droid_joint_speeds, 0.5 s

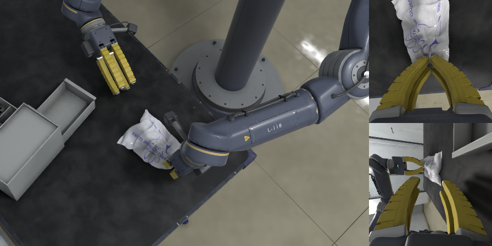R joints 37 21 -47 72 116 -52 32, 667 13 70, 24 91 -34, -9 -33 -94, 51. L joints 56 26 -57 58 100 -98 137, 707 237 27, -2 -26 -97, -100 9 0, 0. Camera 1103 449 1115, -40 -22 -89, -68 73 12

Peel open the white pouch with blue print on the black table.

[0.00, 0.00, 0.00, 0.00, 0.00, 0.00, 0.00, 0.54, 0.00, 0.00, 0.00, 0.01, 0.00, 0.00, 0.00, 1.00]
